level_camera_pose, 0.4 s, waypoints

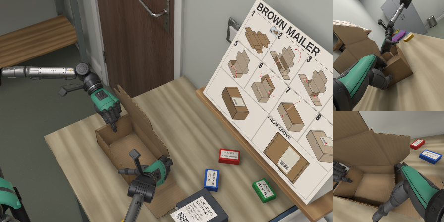R -85 1233 871, -48 63 61, 84 16 51, 96, tips 22 -34 110, 20 127 110, 4 127 111, -12 121 113, -28 117 92. L -197 1238 1034, 31 87 -39, -52 50 70, 2, tips 15 -39 122, 15 -66 126, 7 -46 62, -10 -43 56, -22 -42 51. Base. Camera 2083, 0 74 67, 100 1 0
R479808468452563561584516551096t500500500i500500500m500500500r500500500l500500500 L451809509531587461448550570002t500500500i500500500m500500500r500500500l500500500 B500500500

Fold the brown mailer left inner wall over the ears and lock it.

R479810468452563561584515552096t493502501i501497501m500498501 L451815508519595476442531576000t507465480i510544476m500500501r500500501
